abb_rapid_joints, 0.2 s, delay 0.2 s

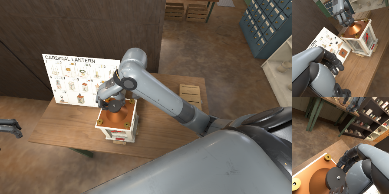R joints 14 20 -31 131 45 -94 -17, 413 -10 1116, -2 0 -100, 25 97 -1, 47, tips 16 12 123, 26 76 125, 6 75 124, -14 43 56. L joints 93 124 -121 120 -47 45 104, 385 329 1168, -1 1 -100, -50 87 1, 45, tips 17 -16 123, 26 -77 125, 6 -77 125, -13 -40 66. Torso joints 853. Base. Head -23 57. Camera 114 -27 1594, 50 -21 -84, -39 -92 0
T_ROB_R: MoveAbsJ [13.5,19.7,-30.9,131.1,44.7,-93.7,-17.3], vmax, fine, tool0;
T_ROB_R: g_MoveTo 47.1;
T_ROB_R: Set_thumb [15.8,11.9,123.5];
T_ROB_R: Set_index [26.2,75.8,124.5];
T_ROB_R: Set_middle [5.6,75.3,124.3];
T_ROB_R: Set_ring [-13.6,43.2,56.3];
T_ROB_L: MoveAbsJ [93.5,123.7,-121.4,120.0,-46.7,45.5,104.2], vmax, fine, tool0;
T_ROB_L: g_MoveTo 44.5;
T_ROB_L: Set_thumb [16.9,-16.2,123.4];
T_ROB_L: Set_index [26.3,-77.2,124.8];
T_ROB_L: Set_middle [5.6,-77.2,124.8];
T_ROB_L: Set_ring [-13.1,-40.3,66.4];
Set_torso [853.0];
Set_base [0.0,0.0,0.0];
Set_head [-23.0,57.3];

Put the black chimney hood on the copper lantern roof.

T_ROB_R: MoveAbsJ [13.6,19.7,-30.8,131.1,44.8,-93.9,-17.2], vmax, fine, tool0;
T_ROB_R: g_MoveTo 49.8;
T_ROB_R: Set_thumb [15.7,9.8,123.5];
T_ROB_R: Set_index [26.2,76.8,124.5];
T_ROB_R: Set_middle [5.6,76.3,124.3];
T_ROB_R: Set_ring [-13.5,42.8,56.3];
T_ROB_L: Set_thumb [16.8,-16.3,123.4];
T_ROB_L: Set_index [26.8,-77.0,124.8];
T_ROB_L: Set_middle [5.6,-77.1,124.8];
T_ROB_L: Set_ring [-13.3,-40.2,66.2];
Set_base [-0.1,0.0,0.0];
